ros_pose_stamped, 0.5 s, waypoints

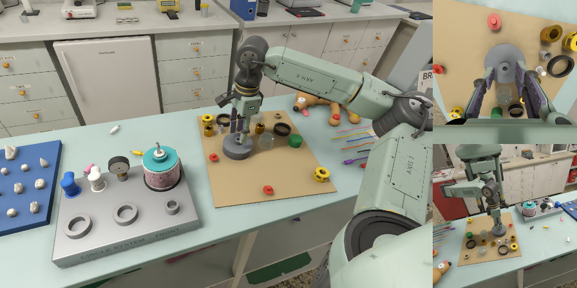R 693 5 82, 0 0 -100, 100 4 0, 42. Base. Camera 192 255 558, 68 -24 -69, -28 -96 5
pose: {position: {x: 0.6932, y: 0.0048, z: 0.0815}, orientation: {x: 0.692, y: 0.722, z: 0.000, w: 0.000}}
gripper: {position: 0.0416}
base: {forward: 0.0000, left: 0.0000, turn_left: 0.000}

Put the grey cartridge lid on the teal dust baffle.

pose: {position: {x: 0.6929, y: 0.0046, z: 0.0596}, orientation: {x: 0.691, y: 0.723, z: -0.002, w: -0.001}}
base: {forward: 0.0007, left: -0.0003, turn_left: 0.001}
